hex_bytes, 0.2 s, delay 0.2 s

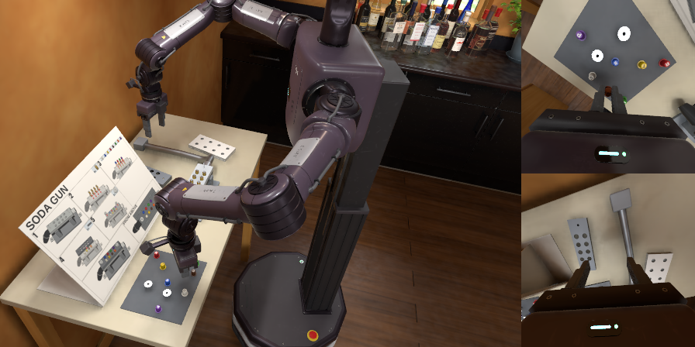R -303 795 1117, 0 100 0, 41 0 91, 68. L -130 891 604, -1 100 0, -42 -1 91, 12. Base. Camera 1812, 6 66 75, 100 -9 0

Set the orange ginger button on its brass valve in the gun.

7FD7FF80480080080060C7739046DA81D7FE7EFFFA800800800
